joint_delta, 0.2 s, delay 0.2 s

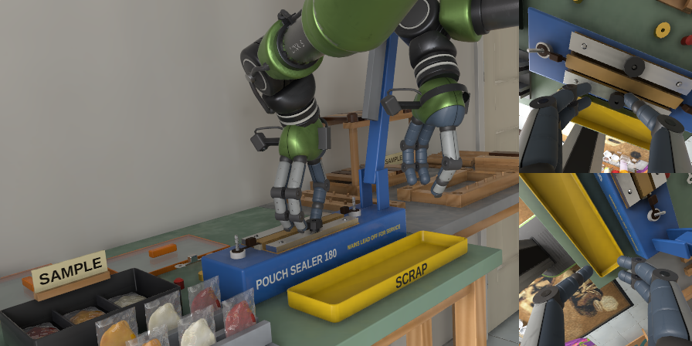R joints -11 -16 104 23 -109 40, 329 -136 124, 18 0 -98, 88 -45 16, 35, tips 0 -27 146, 12 25 146, -12 25 146. L joints -24 1 81 28 -63 121, 438 22 88, -3 12 -99, 26 -96 -12, 46, tips 0 35 146, 12 -28 146, -12 -28 147. Torso joints 830. Base. Camera -113 570 292, 75 -64 -17, -66 -75 -9

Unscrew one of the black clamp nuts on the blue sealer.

R413493503309478241499t500500500i500500500 L473498501488514530490t500490499i500499500m500500500 B500500500
